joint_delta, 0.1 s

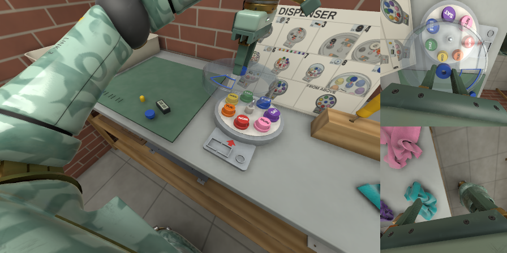R joints 44 140 -23 100 -80 110 -136, 360 -523 218, 0 0 -100, -100 0 0, 110. L joints 127 18 -81 69 -133 140 82, 616 107 163, -1 0 -100, -99 14 1, 35. Torso joints 126. Base. Head 32 50. Camera 239 41 329, 54 34 -77, 53 -85 0

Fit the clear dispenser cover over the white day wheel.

R500500500499500500499500 L506438505472510495656465 B500500500
